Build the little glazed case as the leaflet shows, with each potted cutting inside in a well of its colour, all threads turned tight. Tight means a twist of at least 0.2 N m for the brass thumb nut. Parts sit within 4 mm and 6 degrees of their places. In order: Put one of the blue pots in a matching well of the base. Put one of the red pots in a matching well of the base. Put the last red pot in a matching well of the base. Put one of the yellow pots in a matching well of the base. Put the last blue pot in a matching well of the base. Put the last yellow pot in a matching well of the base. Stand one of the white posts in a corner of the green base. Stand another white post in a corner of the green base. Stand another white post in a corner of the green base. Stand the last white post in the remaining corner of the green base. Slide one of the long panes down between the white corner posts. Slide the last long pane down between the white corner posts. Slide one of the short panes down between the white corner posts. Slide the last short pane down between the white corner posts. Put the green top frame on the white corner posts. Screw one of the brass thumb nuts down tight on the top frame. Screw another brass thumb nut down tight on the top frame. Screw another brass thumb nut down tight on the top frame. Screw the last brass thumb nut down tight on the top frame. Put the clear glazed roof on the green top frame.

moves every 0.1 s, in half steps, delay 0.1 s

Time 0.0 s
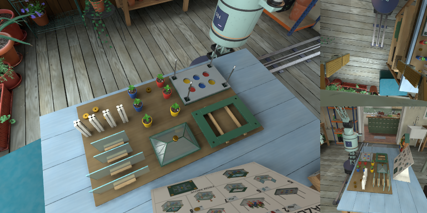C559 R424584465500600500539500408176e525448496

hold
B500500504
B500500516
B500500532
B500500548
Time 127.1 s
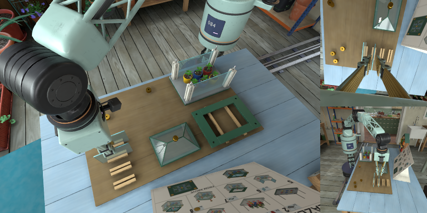C559 R455635287500600500540500408019e517523384

R500550500
R500538500
R500528500
R500512500
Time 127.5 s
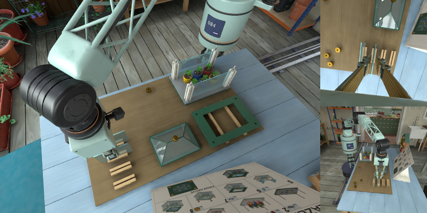C559 R455644287500600500540500408019e516527382

hold
hold
R500500500500500500481
hold
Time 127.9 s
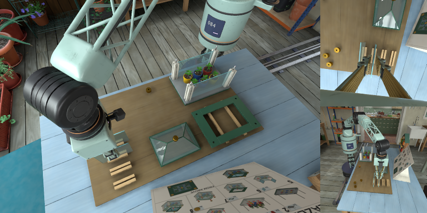C559 R455644287500600500540500408019e516527382

hold
hold
hold
hold
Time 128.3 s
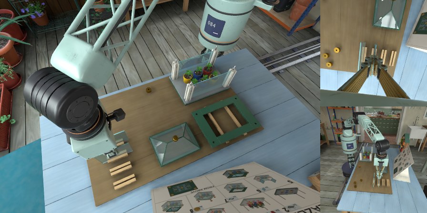C559 R455644287500600500540500408001e516527382

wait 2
R500476500
R502448500
R509414508500498500500
R519400517500494500500
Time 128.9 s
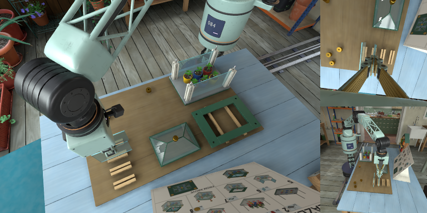C559 R455635287500600499540499408001e517521384

R535400532502486500500
R550410543502480498500
R562430553502476498500
R571442562502474498500
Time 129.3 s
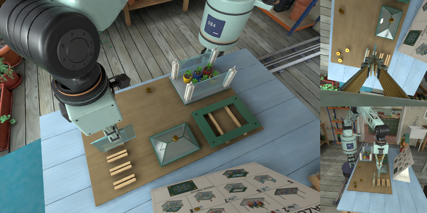C559 R465616295499600498552499414001e525496393

R578450570504470499500
R587460577505466497500
R594468582505464497500
R598474585505462497500
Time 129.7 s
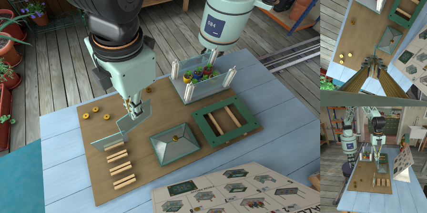C559 R482608311498600497570499429001e537472405

R599478585507462497500
R597484587507462497500
R597486587505462497500
R598486585505462497500
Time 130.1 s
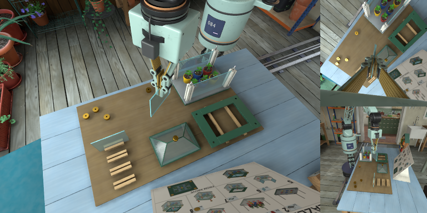C559 R503604330498600497587500451001e550454419

R598486585507462497500
R599486585507462497500
R598486585505462497500
R598486585505462495500
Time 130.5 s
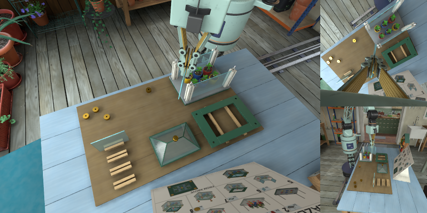C559 R523601348498600497597502477001e563440432

R598488585505462495500
R598488585507462497500
R598490585505462497500
R599492585505462497500
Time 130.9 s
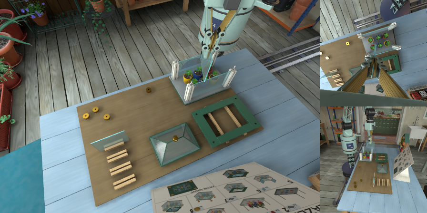C559 R544598366498600498600502505001e575430446

R598494585505462497500
R596498583505462497500
R589506577505466495500
R569518560505474495500
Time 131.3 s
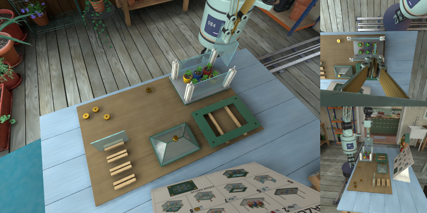C559 R563598383498600498595503531001e585424459

R548526540505480495500
R523534518
R507538505
R500536498
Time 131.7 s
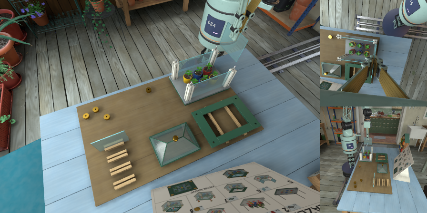C559 R570604389500600500592500539001e586424457

R500528500
hold
hold
R500498500
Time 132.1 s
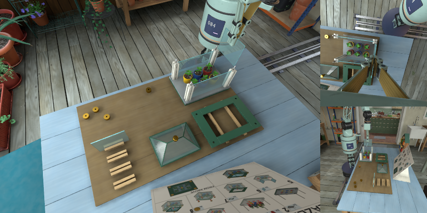C559 R570608389500600500592500539001e585426454

hold
hold
hold
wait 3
R500508502
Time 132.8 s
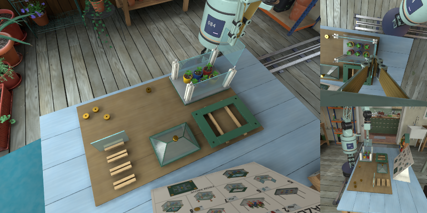C559 R570608389500600500592500539001e585426454

R497516506
R497520504
R500520502
R500522500
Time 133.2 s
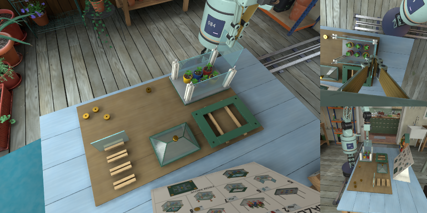C559 R570612390500600500592500539001e584427451

R500528500
R500548498
R500570498
R500584498
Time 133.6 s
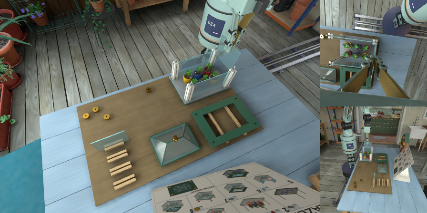C559 R570622389500600500592500539001e582432441

R500582502
R500566502
R500546500
R500528500
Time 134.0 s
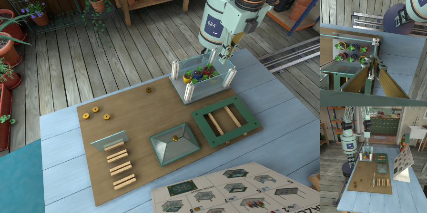C559 R569636390500600500592500539001e579440427

R500520500
hold
hold
R500500500
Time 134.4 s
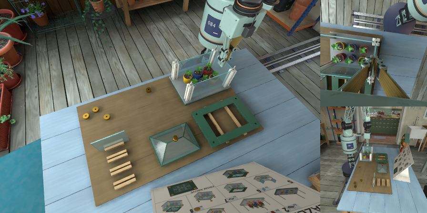C559 R569639390500600500592500539001e578442425

R500502500
R500500500500500500510
hold
hold
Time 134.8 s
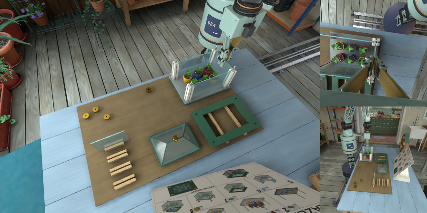C559 R569639390500600500592500539003e578442425

hold
hold
hold
R500496500
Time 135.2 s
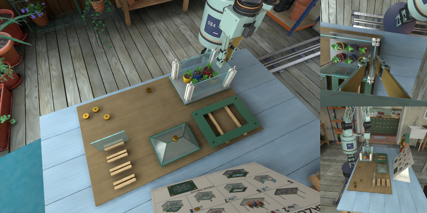C559 R569639390500600500592500539016e578442425

R500476500
R500452500
R493426495500502500500
R482414487500506500500
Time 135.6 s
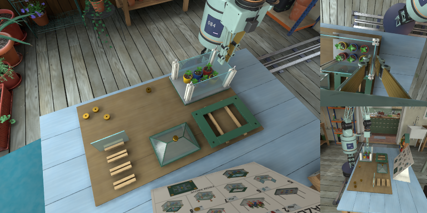C559 R569630389500600499592500538016e580436434

R460428471502514500500
R437452453502524500500
R412480433502532500500
R397492424500538500500
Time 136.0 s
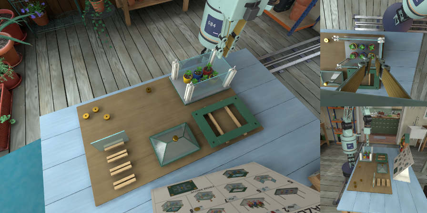C559 R557618380500600500597500524016e576433439

R392500417500540500500
R390502417500540502503
R392502419499540504500
R390502419497542504500
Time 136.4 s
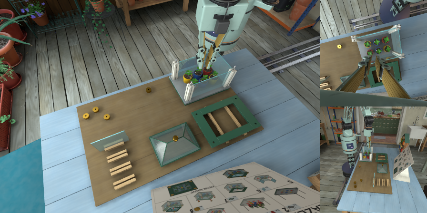C559 R535618363502600501600498495019e563441430

R390502419497542506500
R390502419497540506500
R392502417497540506500
R388502417497540504500
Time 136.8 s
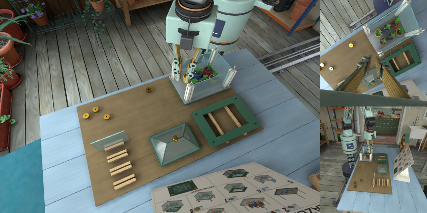C559 R512617346502600501594499466019e551452421

R390502417497540504500
R390502417497540506500
R392502419497540506500
R392502419495540505500
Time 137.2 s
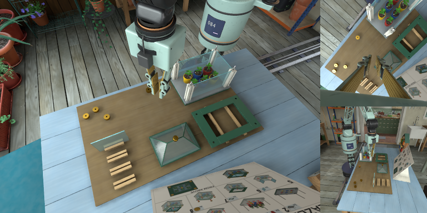C559 R490617329502600502580500440019e539466411

R390504417495540505500
R390504417495540503500
R392504419495540503500
R395506422497540506500
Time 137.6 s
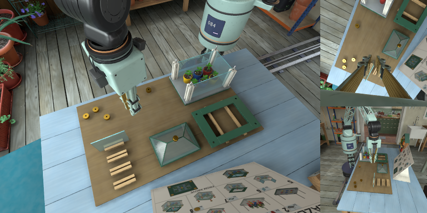C559 R467617312502600501560500420019e526485401

R406514428497536506500
R417528436495530505500
R444546458495520503500
R469558477495510503500
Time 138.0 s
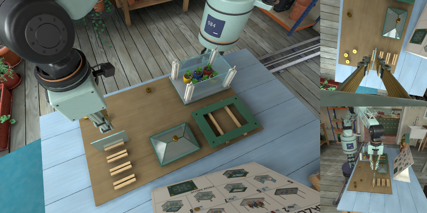C559 R451621300502600501541501409019e515508392

R487558490
R497548495
R500528498497500504500
hold
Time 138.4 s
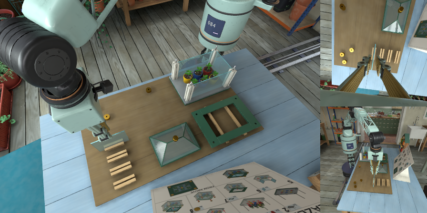C559 R450631298501600500540500408019e514512391

R500500500
hold
hold
hold
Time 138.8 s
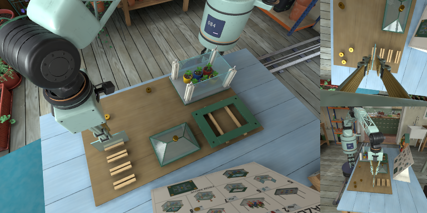C559 R450631298500600500540500408019e514512391

R500522500500502500500
R500544500
R500556500
R500548500
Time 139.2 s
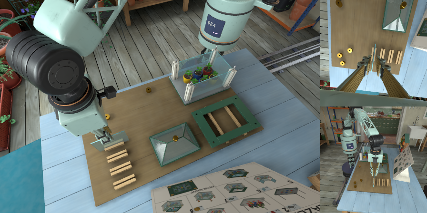C559 R450638298500600500539500408019e514515390

R500538500
R500530500
R500514500
R500502500
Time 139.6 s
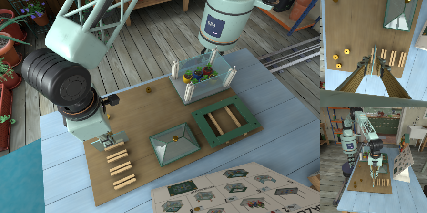C559 R450644298500600500539500408019e513518389

hold
R500498500500500500481
hold
hold
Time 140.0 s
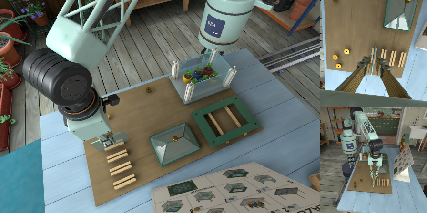C559 R450644298500600500539500408013e513518389

hold
hold
hold
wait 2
R500474500
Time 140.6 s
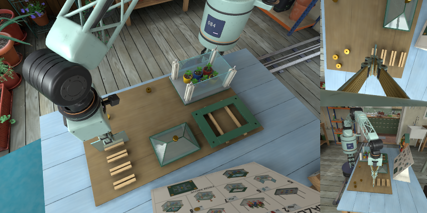C559 R450644298500600500539500408001e513518389

R502446500
R505406505500496500500
R512386512500492500500
R526374527500484500500
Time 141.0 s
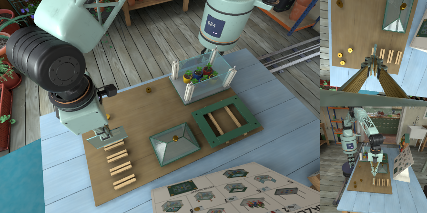C559 R451627299500600499542499409001e516507392

R542378541502476498500
R556398554502466498500
R567414564504458499500
R577434575504452499500
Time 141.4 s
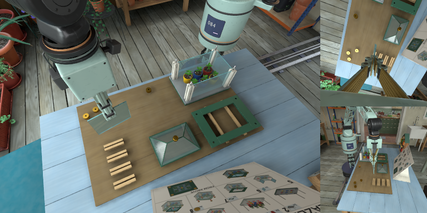C559 R461605310499600498562499421001e525482404

R586448583505448497500
R593464588505444497500
R596474593507440497500
R600486595507438497500
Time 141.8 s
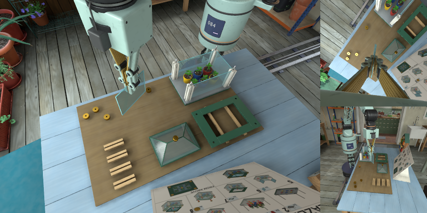C559 R480597328498600497588500452001e539459419

R600492597507438497500
R600496595505438497500
R600500595505438495500
R600504597507438495500
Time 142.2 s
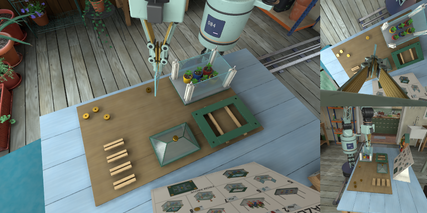C559 R501596348498600497600502495001e552443433

R598508595507438497500
R588516583507446497500
R570524568505458497500
R544534542505472495500
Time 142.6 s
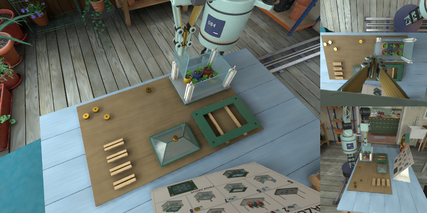C559 R518598366498600498594502533001e562434444

R521540520505486495500
R505542505
R500538500
R500524500
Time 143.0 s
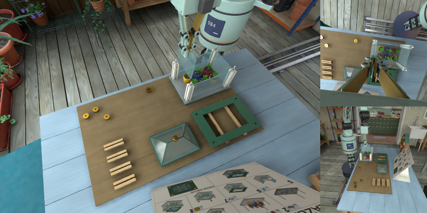C559 R521607369501600501592499539001e560437440

R500510500498500502500
hold
hold
hold
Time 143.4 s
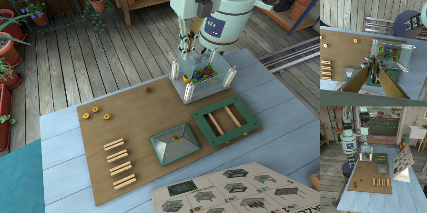C559 R521608369500600500592500539001e560437440

hold
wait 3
R500508500
R502516500500498500500
R502520500
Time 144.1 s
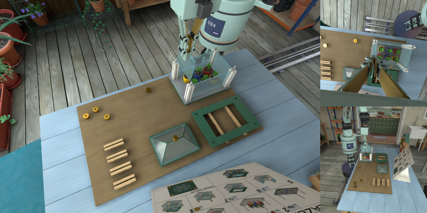C559 R521609369500600500592500539001e559438439

R500520500
R500522500
R500530500
R500548500
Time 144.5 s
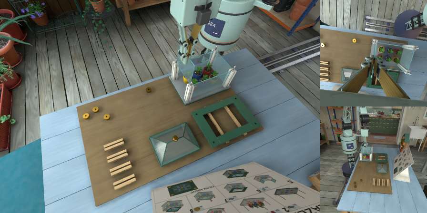C559 R521615369500600500592500540001e558440436

R498568500
R500584500
R500584500
R500566500
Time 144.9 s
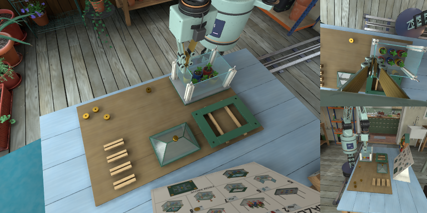C559 R521631369500600500592500540001e552448426

R500544500
R502526500
R502522500
R500512500
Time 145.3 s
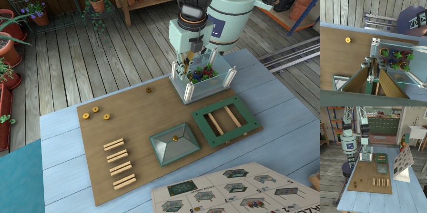C559 R521638369500600500592500540001e550452421

hold
hold
hold
R500502500500500500510
hold
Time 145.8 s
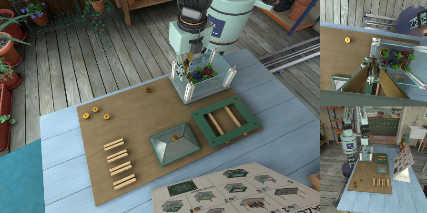C559 R521639369500600500592500540001e550452421

hold
hold
R502486500
R502466500
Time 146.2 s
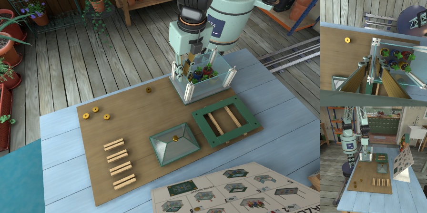C559 R521639369500600500592500540016e550452421

R506442491
R511424471
R523422445
R534434418
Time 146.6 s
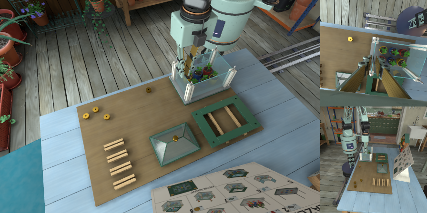C559 R523626365500600499592501540016e556445427

R543456398500500500540
R549474386
R549490384
R550508381
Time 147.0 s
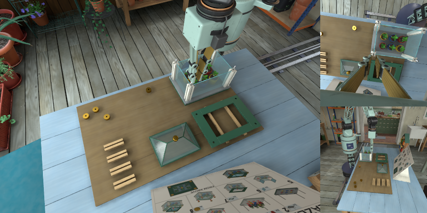C559 R532617344499600500592501540026e564449419

R547530388498502498500
R545556400
R533582420
R524602443
